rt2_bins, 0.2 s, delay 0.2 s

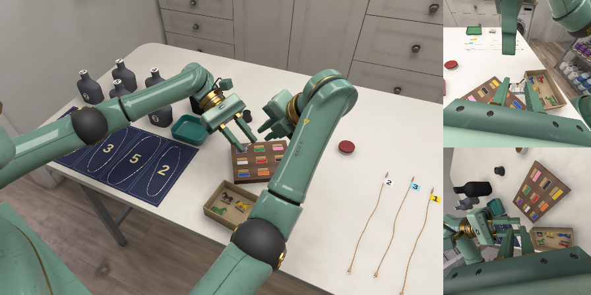R 648 -80 188, 3 60 -80, 1 -80 -60, 14. L 632 -33 136, -15 -86 -49, -97 22 -9, 32. Camera 199 -340 705, 50 45 -74, 62 -79 -6

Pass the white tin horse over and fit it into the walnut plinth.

0 128 134 122 128 128 129 222 132 130 130 124 136 140 190
